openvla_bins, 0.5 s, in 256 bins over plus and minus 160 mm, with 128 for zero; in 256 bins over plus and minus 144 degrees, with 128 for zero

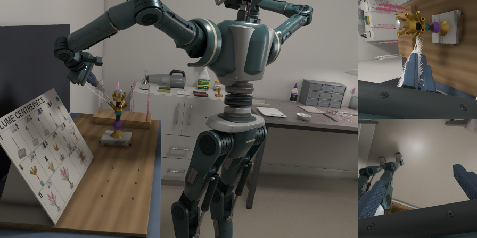R 409 -466 1791, -11 95 30, 74 -12 66, 110. L -319 -138 1154, 21 41 89, -31 89 -33, 1. Base. Camera 548, 11 -95 -30

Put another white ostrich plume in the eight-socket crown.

128 128 128 128 128 128 255 137 140 129 128 128 128 0 128 128 128
